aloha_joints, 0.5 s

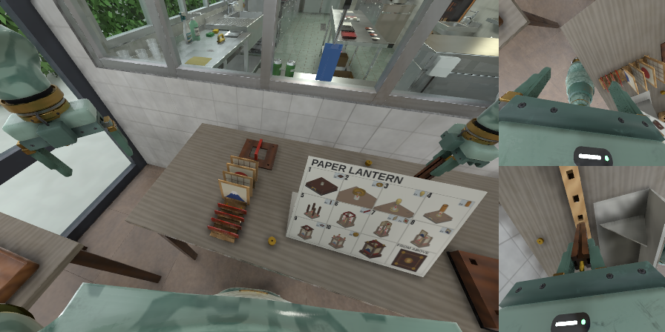R joints 77 66 -68 73 -136 114 70, 487 -520 1027, 0 0 -100, -98 21 0, 24. L joints 125 80 -105 124 -120 123 -143, 349 364 1136, 0 0 -100, 57 -82 0, 110. Torso joints 380. Base. Camera 129 7 1412, 64 5 -77, 8 -100 0
[2.173, 1.395, -1.828, 2.170, -2.095, 2.140, -2.495, 1.00, 1.352, 1.160, -1.195, 1.278, -2.372, 1.985, 1.215, 0.21, 0.380, 0.000, 0.000, 0.000]

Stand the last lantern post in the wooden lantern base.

[2.173, 1.396, -1.828, 2.170, -2.095, 2.141, -2.495, 1.00, 1.308, 1.364, -1.187, 1.212, -2.283, 1.925, 0.972, 0.00, 0.380, 0.000, 0.000, 0.000]
